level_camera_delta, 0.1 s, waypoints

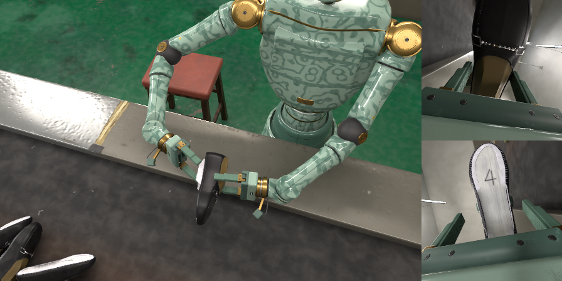R -96 1123 674, 70 8 -71, -7 100 5, 110. L -29 1133 631, -99 -1 13, 1 -100 -4, 72. Camera 2015, -4 82 57, 100 5 0

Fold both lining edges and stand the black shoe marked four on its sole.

R480482554500499500500 L513496501497518488490
